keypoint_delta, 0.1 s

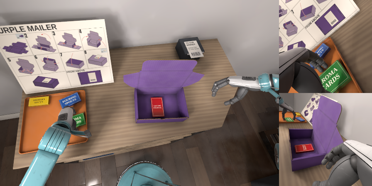R 382 532 231, -28 91 -32, -75 0 66, 42, tips 16 18 124, 21 75 125, 4 75 125. L -233 672 155, 0 100 0, 35 0 -94, 65, tips 15 -7 124, 21 -88 125, 4 -88 125. Base. Camera 694, 8 91 41, 100 -8 0

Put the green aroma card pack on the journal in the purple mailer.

R500500500497500503503500497t500500500i500500500m500500500 L500500500498499508504499492t500495500i500505500m500505500 B500500500
